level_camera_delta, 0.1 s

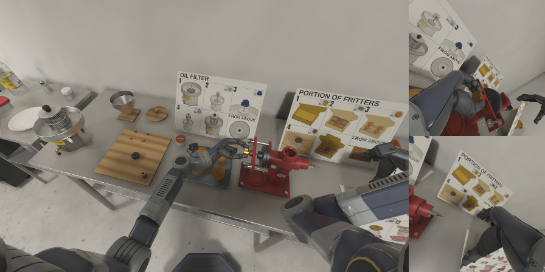R 476 455 246, 0 100 0, 42 0 91, 96, tips 15 -12 123, 21 106 124, 4 106 125, -13 107 122, -28 104 102. L 150 534 372, 97 0 -26, -26 1 -97, 20, tips 16 -30 124, 24 -63 124, 6 -66 126, -9 -41 58, -21 -41 53. Base. Head 0 50. Camera 1527, 0 77 64, 100 0 0

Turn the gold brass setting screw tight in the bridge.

R500500500t500500500 L500501500535500491499t500501500i500499500m501499500r500501501l500500501
